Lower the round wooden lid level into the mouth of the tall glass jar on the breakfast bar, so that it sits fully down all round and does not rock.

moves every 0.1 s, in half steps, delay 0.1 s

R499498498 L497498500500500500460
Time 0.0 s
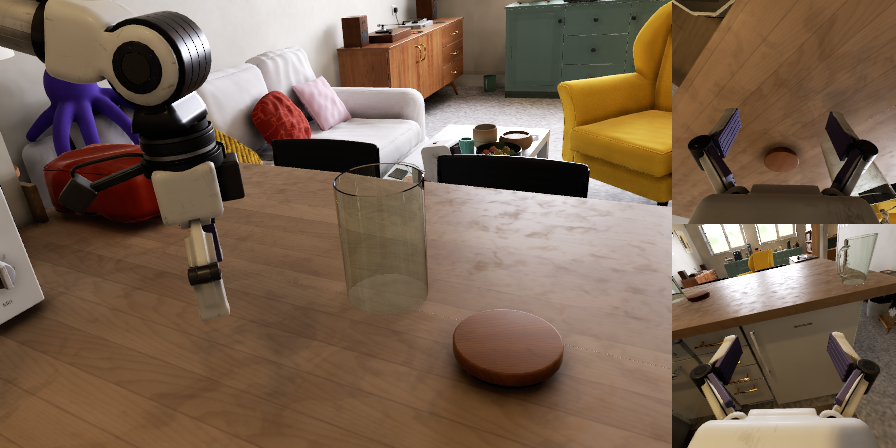C525 R552592176559507581579514441096e503513119 L462570366500600500476500597096e387492371

L504502499499496498460
L517508502495488497460
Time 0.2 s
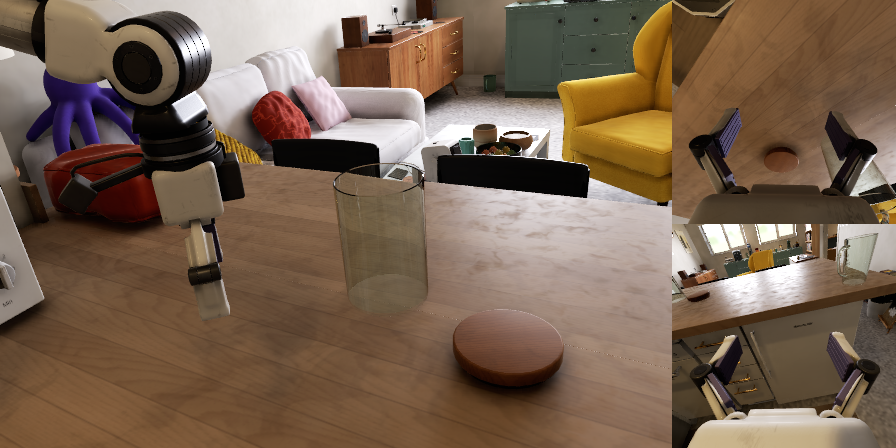C525 R552592176559507581579514441096e503513119 L463570366500600500476500597089e387492371

L529516504489478493466
L545520507488472492500
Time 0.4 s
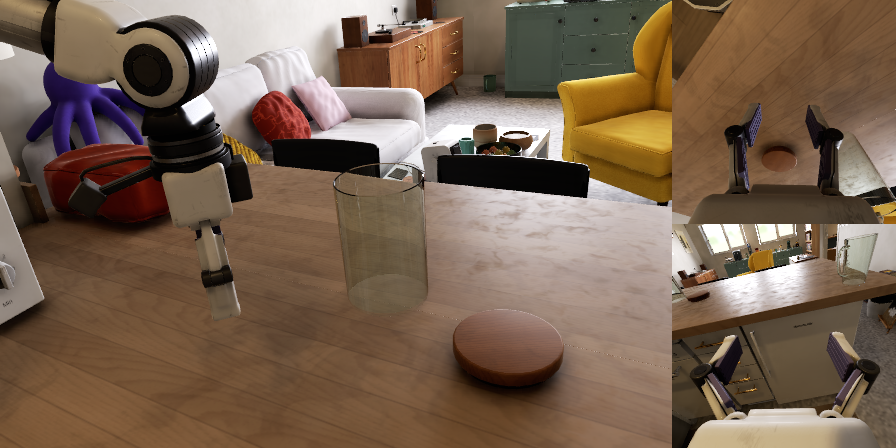C525 R552592176559507581579514441096e503512119 L465572366501600497470503595048e389490371

L552524510487468490500
L556526509486466489500
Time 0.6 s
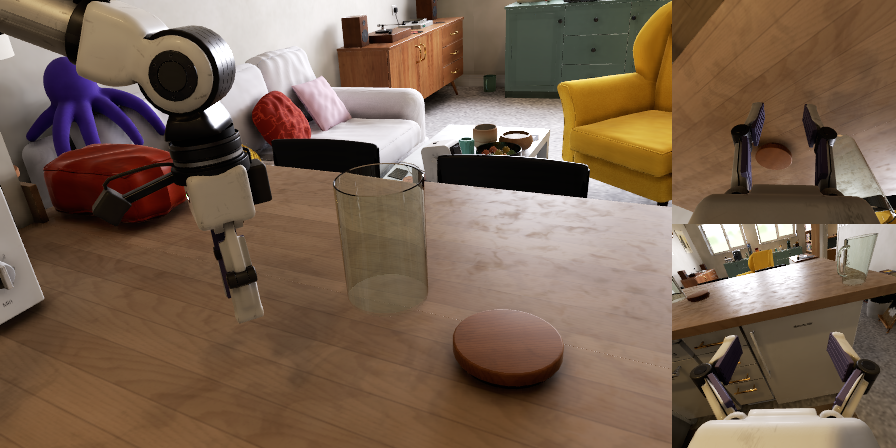C525 R552592176559507580579514441096e503512119 L470574367504600493461508592046e394488370

L556526509486464489500
L555524507486464489500
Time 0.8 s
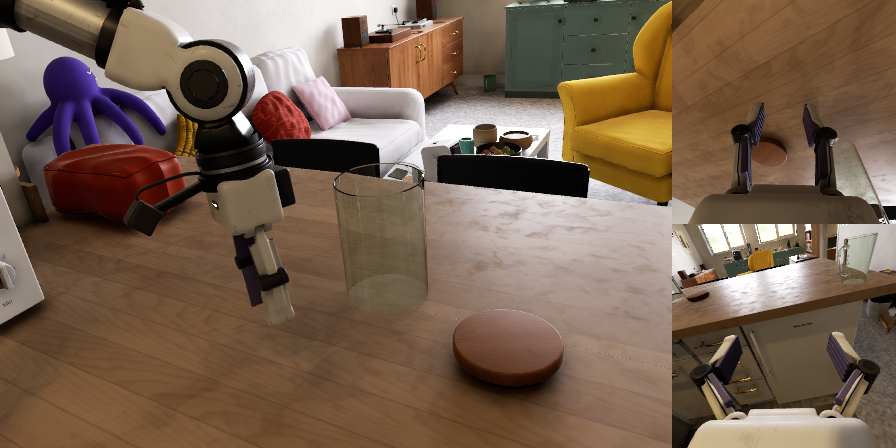C525 R553592176559507581579514441096e503512119 L476577368509599488450514585046e401486368

L555522507486466489500
L555522507486466489500
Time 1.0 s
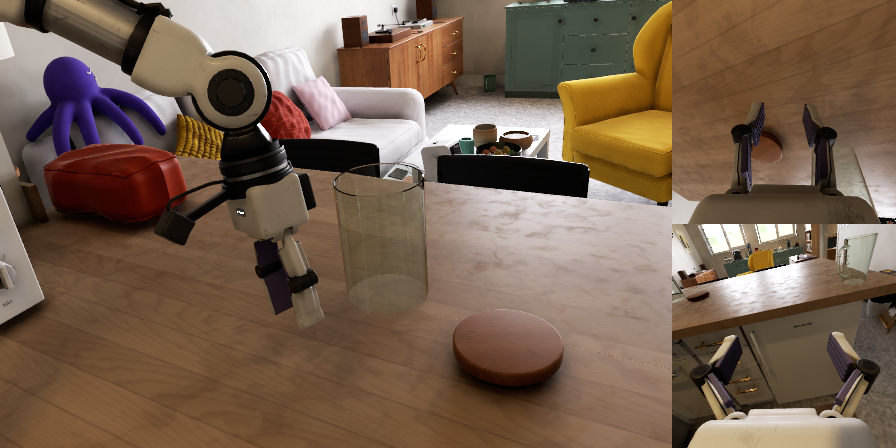C525 R553592176559507581579514441096e503512118 L482580369514598485440520578046e407485367

L555522507486464489500
L555522504484464487500
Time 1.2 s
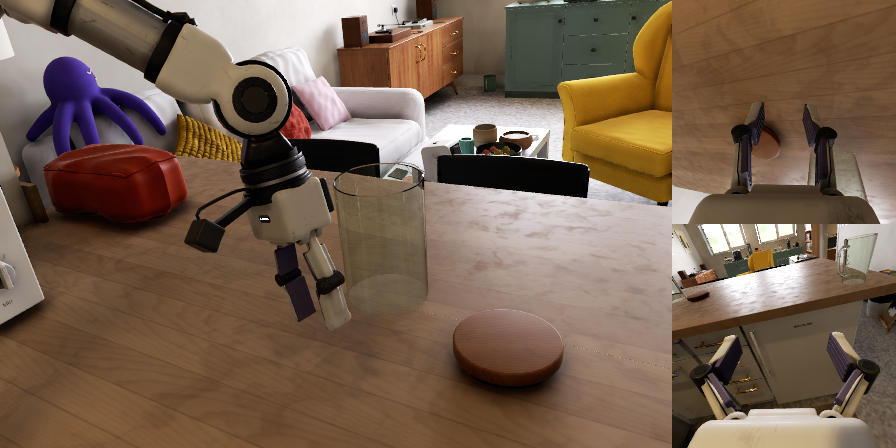C525 R553592176559507580579514441096e503512118 L488583370519597482432526569046e413485366

L553520506487464487500
L552520507489464486500
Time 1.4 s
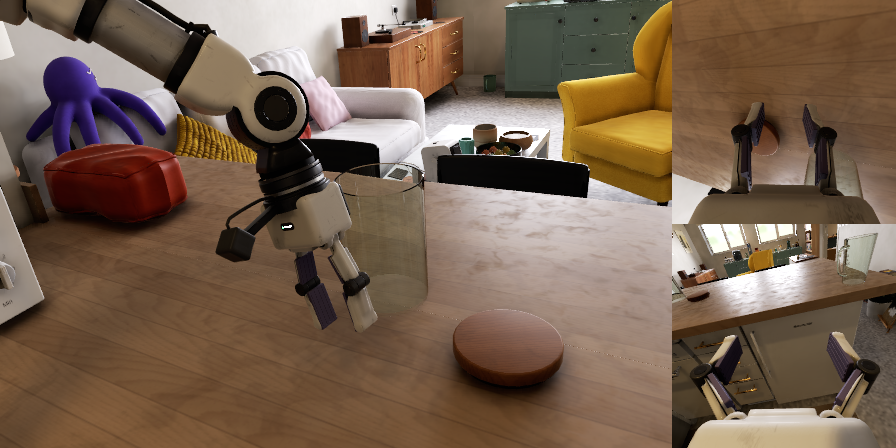C525 R553592176559507580579514441096e503512118 L494585370525595479425532558046e418486365

L549518506490464488500
L546518506491464486500
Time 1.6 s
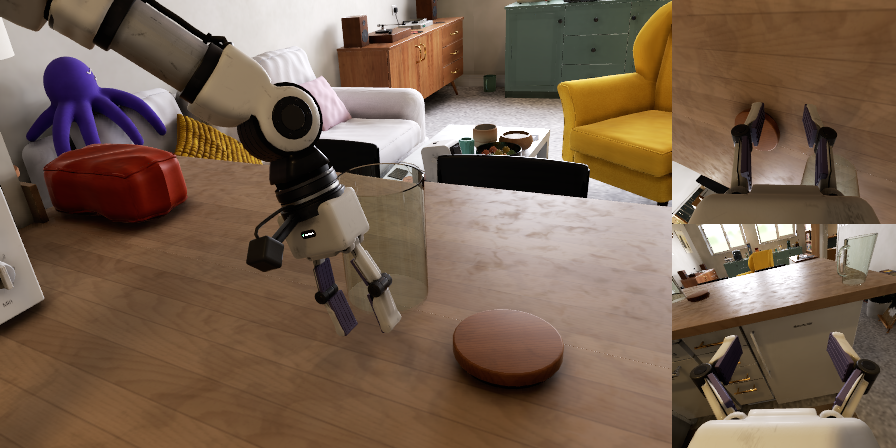C525 R553592176559507581579514441096e503512118 L500587371531593479420537547046e423487364

L543518506494462487500
L538518508496462488500
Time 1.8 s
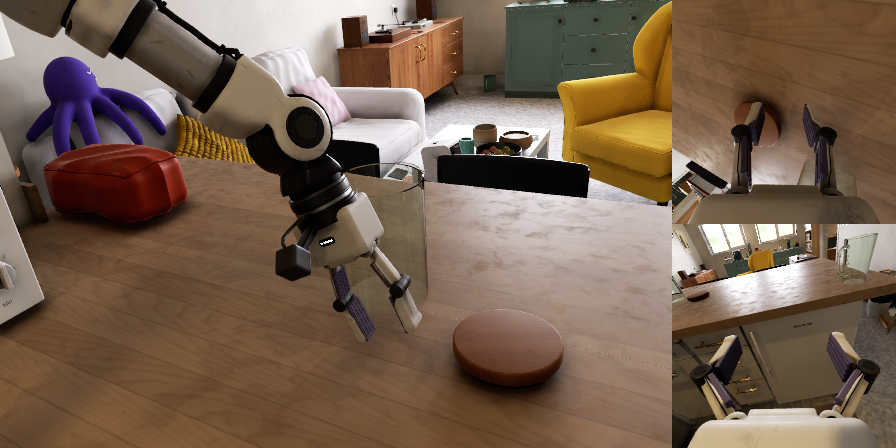C525 R553592176559507581579514441096e503512118 L505590372537591481416541535046e427488363

L533518509498462488500
L528516509500462487500
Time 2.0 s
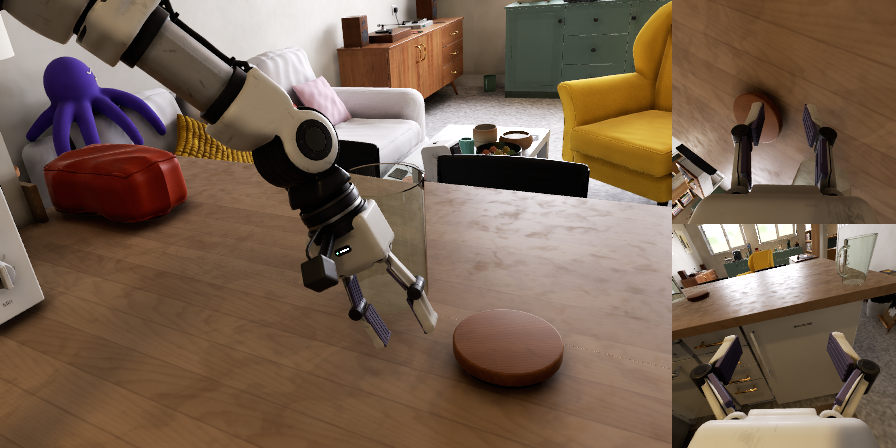C525 R553592176559507581579514441096e503512118 L509592373542589485414545523046e430489362

L525516508503462487500
L523518510504462489500
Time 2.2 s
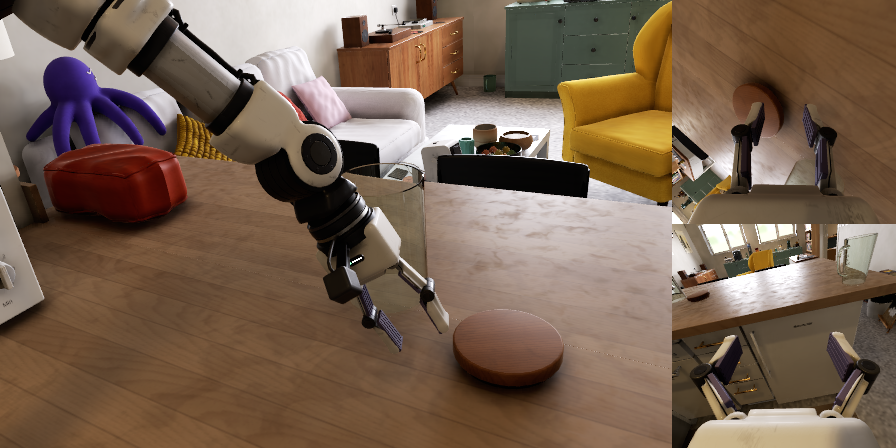C525 R553592176559507581579514441096e503512118 L512594374548588491413548511046e432490361

L522518508503464487500
L518518509506464488500
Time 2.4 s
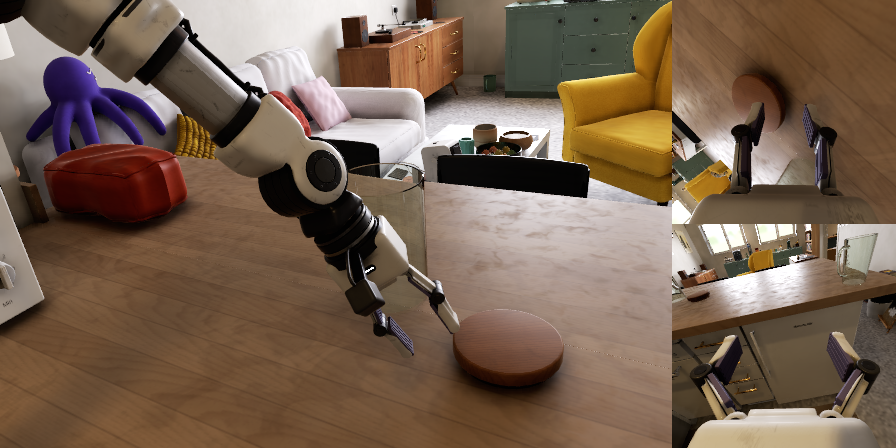C525 R552592176559507581579514441096e503512118 L515596375551586499414551500046e435491360

L518516509504466486500
L519516508505466483500
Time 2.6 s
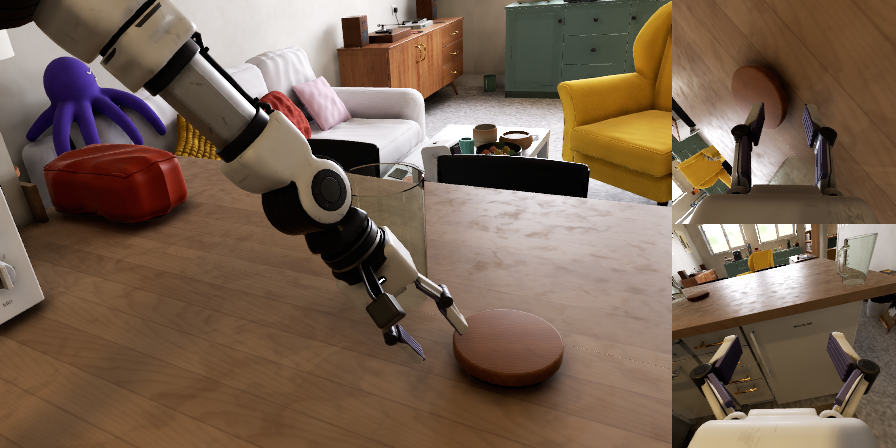C525 R553592176559507581579514441096e503512118 L517598376554584507417555491046e438492359

L517514505505468483500
L511512504503474485500
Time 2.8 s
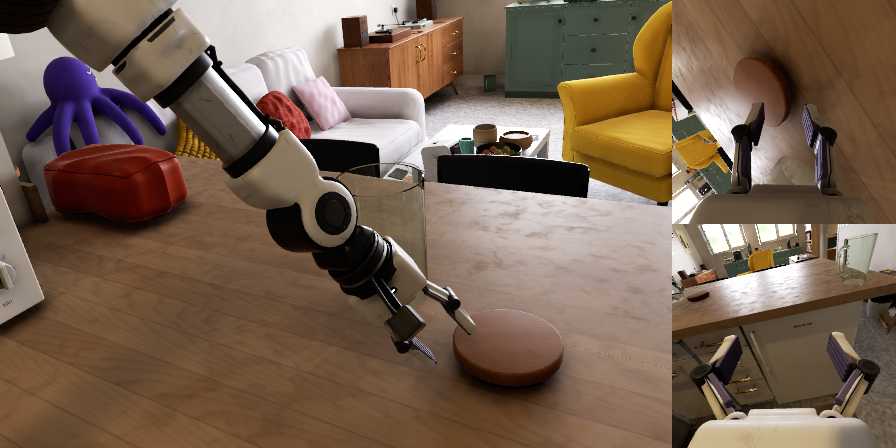C525 R553592176559507581579514441096e503512118 L520601377558580515422560482046e442493357

L508508504503478485500
L506506501501486489500
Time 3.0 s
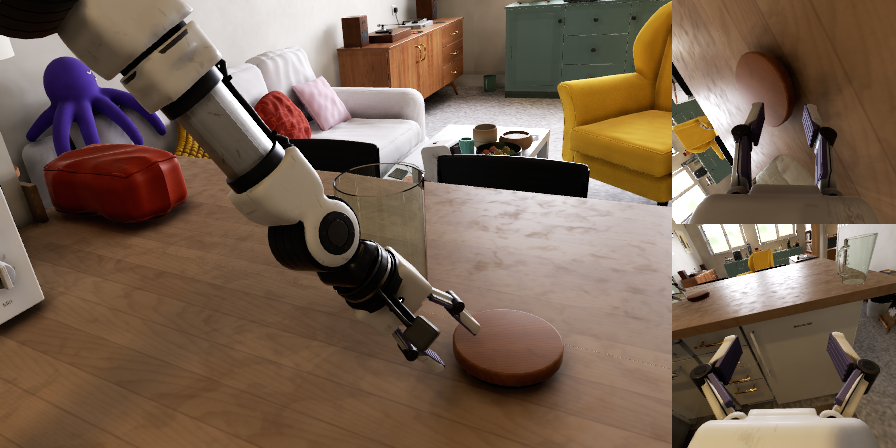C525 R553592176559507581579514441096e503512118 L521602378560577521427564476046e445494356

L503504497502490493500
R497498500
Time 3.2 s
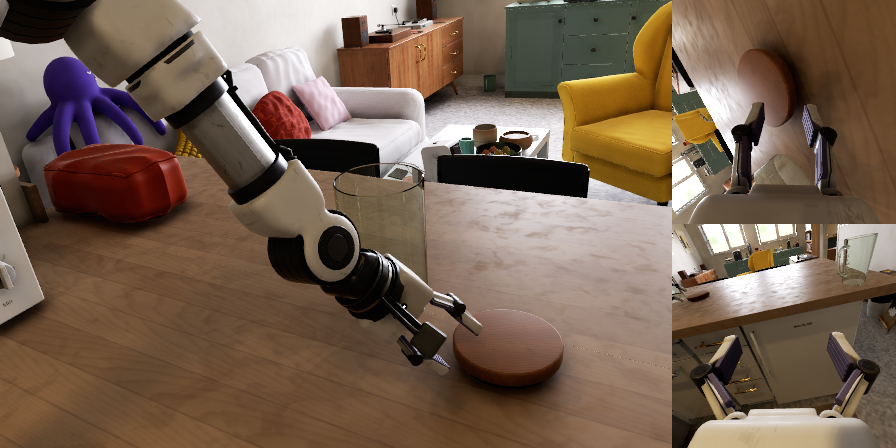C525 R553592176559507581579514441096e503512118 L522603378562575524430566473046e446495355

hold
hold
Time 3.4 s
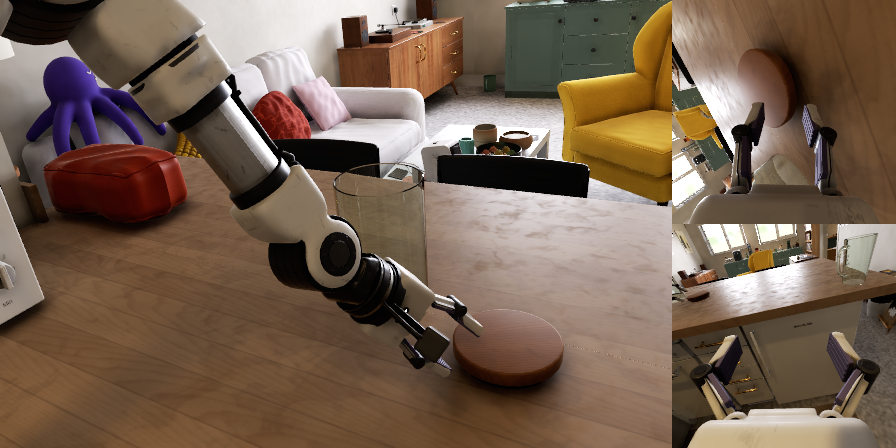C525 R553592176559507581579514441096e503512118 L522603377562574525431567472046e448495354

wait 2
L496496501
hold
